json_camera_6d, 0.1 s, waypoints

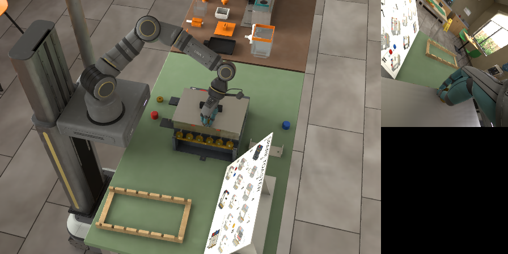R 71 -13 1694, 5 65 76, -72 55 -42, 0, tips 15 35 101, 15 45 102, 6 38 53. Base. Camera 1458, -3 -64 -77
{"arm": {"position": [0.071, -0.013, 1.694], "rotation": [0.692, 0.527, -0.493, -0.720, 0.549, -0.424], "gripper": 0.000, "thumb": [0.015, 0.035, 0.101], "index": [0.015, 0.045, 0.102], "middle": [0.006, 0.038, 0.053]}, "base": [0.000, 0.000, 0.000]}

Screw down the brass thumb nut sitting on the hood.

{"arm": {"position": [0.066, -0.018, 1.698], "rotation": [0.697, 0.531, -0.482, -0.716, 0.552, -0.427], "gripper": 0.000, "thumb": [0.016, 0.050, 0.094], "index": [0.018, 0.028, 0.094], "middle": [0.006, 0.038, 0.053]}, "base": [0.000, 0.000, 0.001]}
